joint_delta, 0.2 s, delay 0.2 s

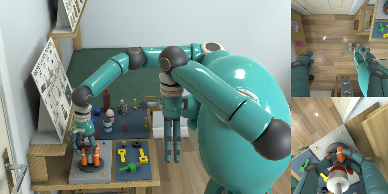R joints 108 19 -92 56 103 -76 84, 556 43 99, 3 0 -100, 90 -44 3, 10, tips 0 -13 145, 12 15 146, -12 13 146. L joints 129 117 -78 124 -56 113 -50, 259 391 368, 0 0 -100, 0 -100 0, 126, tips 0 75 145, 12 -74 147, -12 -74 147. Torso joints 462. Base. Camera 338 1277 941, -1 -90 -44, -100 1 0

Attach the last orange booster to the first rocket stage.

R495499499501497505501490t500514494i500486494m500489496 B500500500
